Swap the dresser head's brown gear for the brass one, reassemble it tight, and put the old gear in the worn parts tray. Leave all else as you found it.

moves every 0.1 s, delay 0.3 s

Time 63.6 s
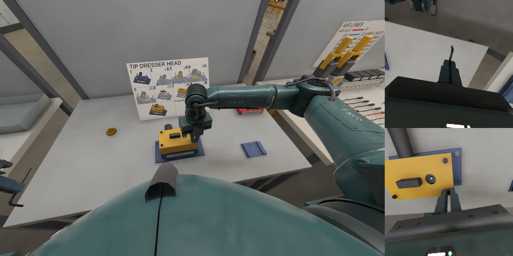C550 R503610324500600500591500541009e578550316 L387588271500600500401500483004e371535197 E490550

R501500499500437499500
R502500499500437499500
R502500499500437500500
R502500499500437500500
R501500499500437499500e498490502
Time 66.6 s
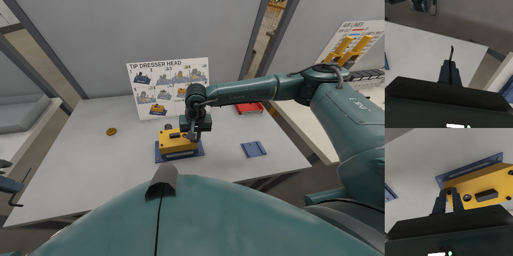C550 R504610324500600500400500505016e577541318 L387588271500600500401500483004e371535197 E490550

R500501500500561501500e502503499
R501500500499561500500
R500500501499562500500
R500500500500562500500
R500500500500561500500
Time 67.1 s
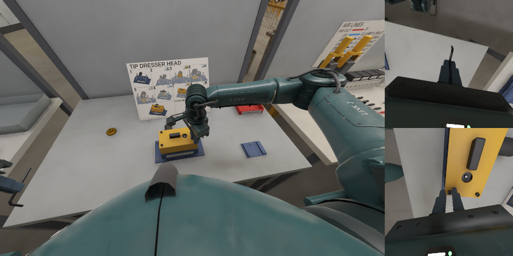C550 R504610324500600500461500592016e578545317 L386588271500600500401500483004e371535197 E490550

R500500500500561500500
R500500500500562500500
R500500500500561500500e501504499
R500500500500561500500
R500500501500561500500
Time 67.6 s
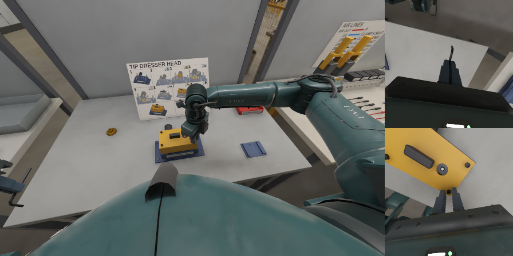C550 R504610324500600500566500576016e578548317 L387588271500600500401500483004e371535197 E490550

R500501500500562501500
R500501500500561501500
R500500500499561500500
R500500500499562500500e499505499
R500500500500562500500
